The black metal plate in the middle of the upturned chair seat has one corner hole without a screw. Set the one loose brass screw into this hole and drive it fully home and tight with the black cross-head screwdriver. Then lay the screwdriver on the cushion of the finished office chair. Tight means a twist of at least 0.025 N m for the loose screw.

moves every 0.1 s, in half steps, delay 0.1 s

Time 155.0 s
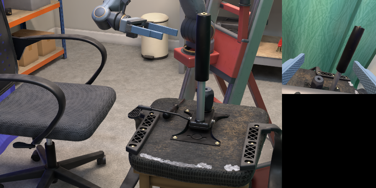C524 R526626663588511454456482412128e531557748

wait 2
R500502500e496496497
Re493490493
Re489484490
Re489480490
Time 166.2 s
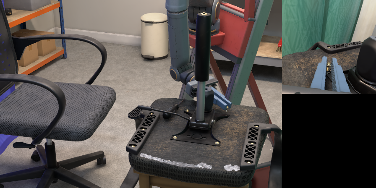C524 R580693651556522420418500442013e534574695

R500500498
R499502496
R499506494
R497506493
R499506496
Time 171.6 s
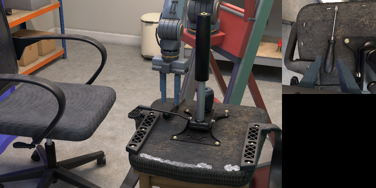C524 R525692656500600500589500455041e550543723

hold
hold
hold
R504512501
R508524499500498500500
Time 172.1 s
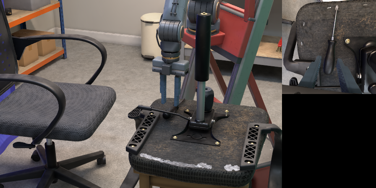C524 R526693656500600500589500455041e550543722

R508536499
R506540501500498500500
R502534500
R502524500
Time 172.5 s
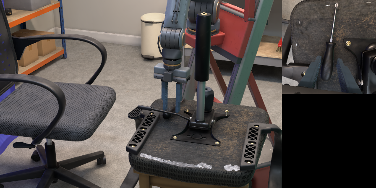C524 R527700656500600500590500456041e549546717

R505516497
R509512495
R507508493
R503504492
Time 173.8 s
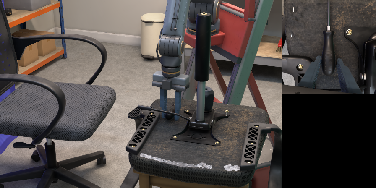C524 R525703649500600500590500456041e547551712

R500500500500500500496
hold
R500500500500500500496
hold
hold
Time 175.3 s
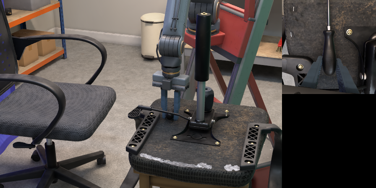C524 R525703649500600500590500456035e547551712

R504464503503494496500
R507456507505490491500
R514450512511480481500
R524450518514468474500
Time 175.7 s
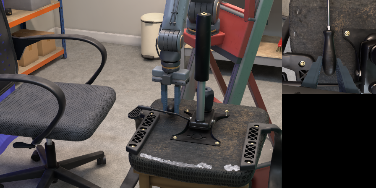C524 R526696650504600503592497461035e548548716

R532456525516458462500
R536462530514450452500
R538466530509448445500
R538464528501450441500
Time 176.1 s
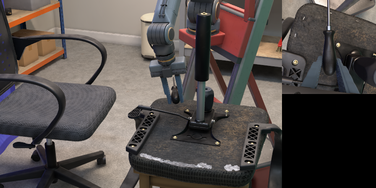C524 R532687654526595515596477486035e544549715

R538464526491454438500
R537464524484458437500
R537464522475464437500
R537462522467468436500
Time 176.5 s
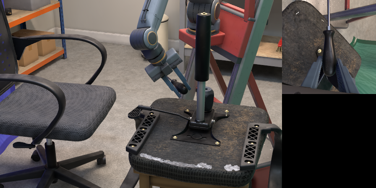C524 R541679660561575525572435522035e534556711

R533462521461474437500
R532462517455478440500
R530462515450484444500
R530464517446490445500
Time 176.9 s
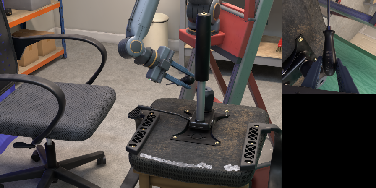C524 R548670663585549519533423554035e527560711

R526464514443496449500
R526464512439500452500
R524464512436506456500
R522464512435512460500
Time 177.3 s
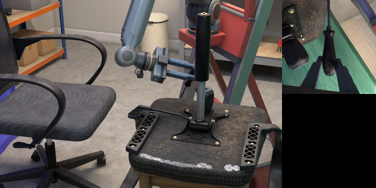C524 R553664666597525507509441580035e522563712

R521468511437516464500
R519474511440516468500
R513486508449514474500
R509500507462512482500
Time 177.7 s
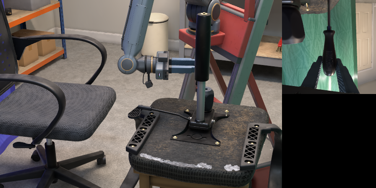C524 R558657668599495490509486599035e517567711

R507512505478508488500
R504516503489504494500
R502514500
R500510500498500502500
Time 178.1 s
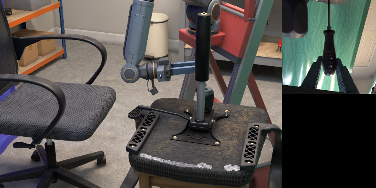C524 R559658669598485486514499599034e514571709

R496508501499500506500
R490512500502500512500
R482518501505500523500
R473522504507500533500
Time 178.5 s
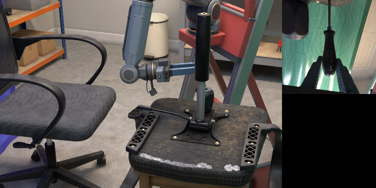C524 R557660669599490486514501599035e514570711

R463528504509500546500
R457530505510500552505
R454532507510500554500
R454530507510500554500
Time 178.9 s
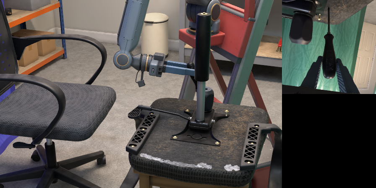C524 R550665670597522486514501599035e518558720

R455530505508500554500
R457530505508500554505
R461528504507500546500
R467522503506500539500
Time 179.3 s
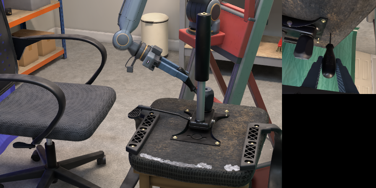C524 R541672672582556489514500599034e527548728

R477518503504500527500
R486510502501500518500
R492506501500500510500
hold
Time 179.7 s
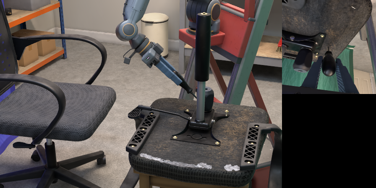C524 R536675672571570490514500599033e530545730

hold
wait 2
R504492503500500500490
R507486505500496502500
R516476513497488506500
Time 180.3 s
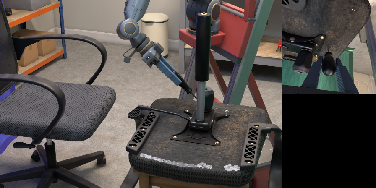C524 R537675672570571490513500599033e532544731

R529470521496478512500
R546464529491466517500
R559460536488454522500
R569460535486444526500
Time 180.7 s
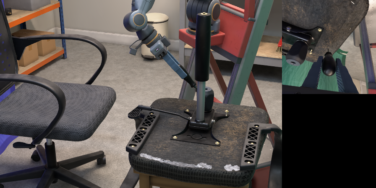C524 R544669677563577499494506600033e544536738

R575464528483438530500
R571466509481434529500
R568466490479432529500
R562470467480434527500
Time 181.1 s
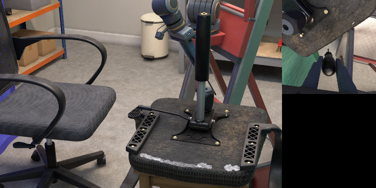C524 R558661682541590513448511585033e560530749

R559470446478434527500
R552474427478438525500
R549476417476440523500
R544482412479446519500
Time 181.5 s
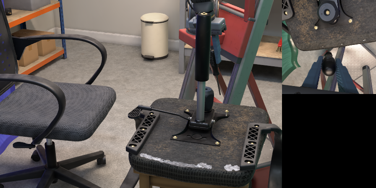C524 R570656670516598512413508549033e568530749

R537484417481454517500
R529492430484462514500
R522496447487472508500
R513502468491484505500
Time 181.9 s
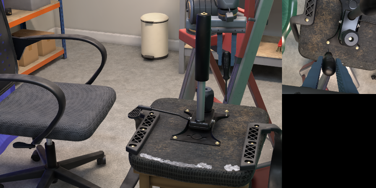C524 R577653655502600504402502521033e571531744

R507504483496492501500
hold
R498502498500500500500
hold
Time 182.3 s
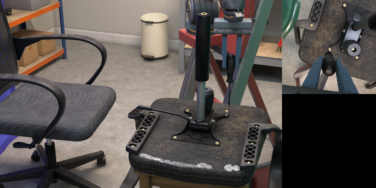C524 R579654650501600500401501513033e572532742

R500500500
R500500502
R495514509500502500500
R488526514
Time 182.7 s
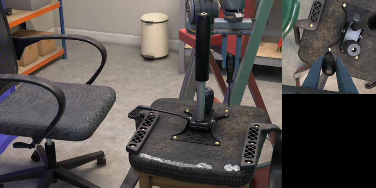C524 R578655651500600500401500513033e572532742

R490524513500502500500
R495516505
R500510500
R500510500
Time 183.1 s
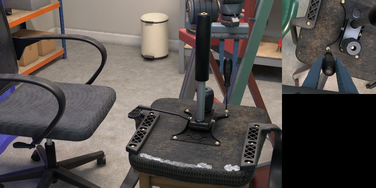C524 R577659652500600500401500514033e571532742

R500508500
R500510500
R500514502
R500516502
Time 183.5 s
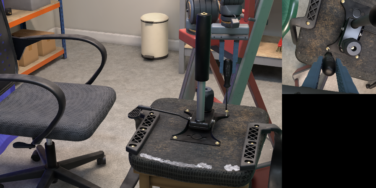C524 R577659652500600500401500514033e571532741

hold
hold
R502504502
R504494501
R504492501
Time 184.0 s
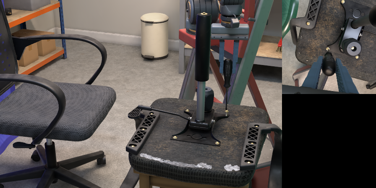C524 R577659652500600500401500514033e571532741

hold
hold
R500502500
R500504500
R500506500
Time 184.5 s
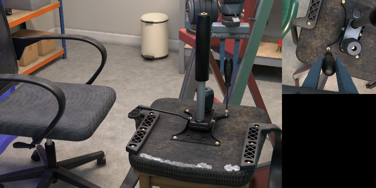C524 R577659652500600500401500514033e572532741

R500506500
R500506500
hold
hold
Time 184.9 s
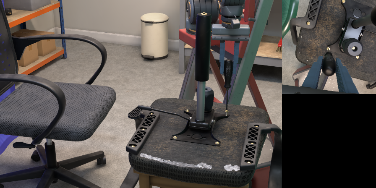C524 R577660652500600500401500514033e572532741

R500502502500546500500
R499502504500592500500
R499504504500614498500
R501504504500614498500
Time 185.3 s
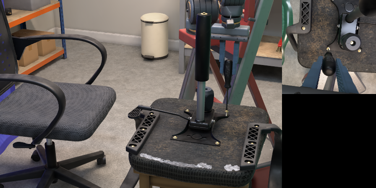C524 R577660652500600500416500554033e572532741

R502502502500616500500
R502504502500616500500
R502504502500616498500
R502504502500616498500
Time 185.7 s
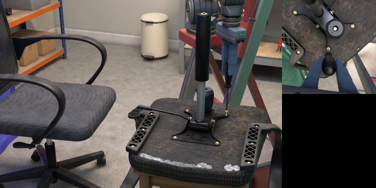C524 R577660653500600500483500599033e572532741

R502502500500616498500
R502502500500614498500
R502502498500614500500
R502502498500616500500
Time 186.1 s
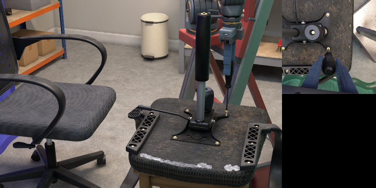C524 R578660653501600500562500579033e572532742

R502504498500616498500
R502504498500614498500
R500502498500616498500
R500502498500616498500
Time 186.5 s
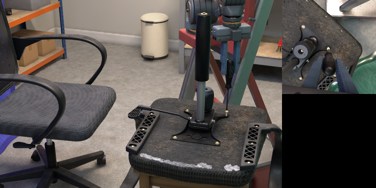C524 R579660653500600500600500506033e572532741

R500504498500614498500
R500504498500616500500
R498504498500616498500
R498504498500614498500
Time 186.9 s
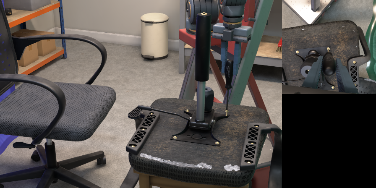C524 R579660652500600500578500438033e572532741

R498504498502616498500
R498504500502616498500
R496504501500616498500
R498504502500616498500
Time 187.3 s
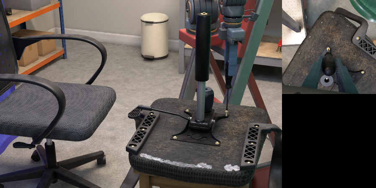C524 R578660652500600500496500400033e572532741

R498504502502614498500
R498504502502614498500
R498504502502616498500
R500504502502608498500
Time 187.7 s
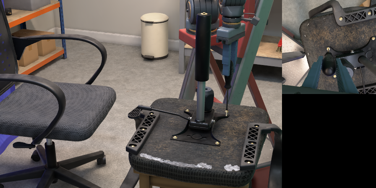C524 R578660652500600499430500428033e572532741

R500504502500570498500
R500502502500526500500
hold
hold
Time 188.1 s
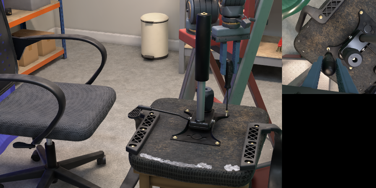C524 R578660652500600500404500473033e572532741

R500496500
R500490500500492500500
R500488498500454500500
R502494498500412500500
